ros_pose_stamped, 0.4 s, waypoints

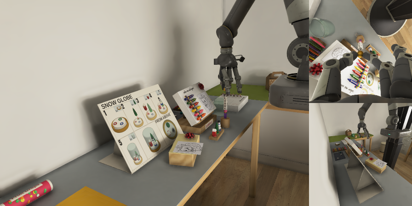R 425 -144 228, 0 0 -100, -68 73 0, 14, tips 0 -21 176, 30 95 176, 0 16 177, -30 95 176. Camera 4 1113 518, 56 -79 -27, -82 -56 -6
pose: {position: {x: 0.4247, y: -0.1443, z: 0.2284}, orientation: {x: 0.366, y: -0.931, z: -0.001, w: 0.002}}
gripper: {position: 0.0137}
thumb: {thumb_x: 0.0000, thumb_y: -0.0208, thumb_z: 0.1756}
index: {index_x: 0.0303, index_y: 0.0955, index_z: 0.1759}
middle: {middle_x: 0.0000, middle_y: 0.0162, middle_z: 0.1773}
ring: {ring_x: -0.0303, ring_y: 0.0951, ring_z: 0.1761}

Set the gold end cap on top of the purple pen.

pose: {position: {x: 0.4246, y: -0.1442, z: 0.2201}, orientation: {x: 0.366, y: -0.931, z: -0.001, w: 0.002}}
gripper: {position: 0.0001}
thumb: {thumb_x: 0.0000, thumb_y: -0.0097, thumb_z: 0.1717}
index: {index_x: 0.0303, index_y: 0.0955, index_z: 0.1758}
middle: {middle_x: 0.0000, middle_y: 0.0018, middle_z: 0.1714}
ring: {ring_x: -0.0303, ring_y: 0.0949, ring_z: 0.1763}
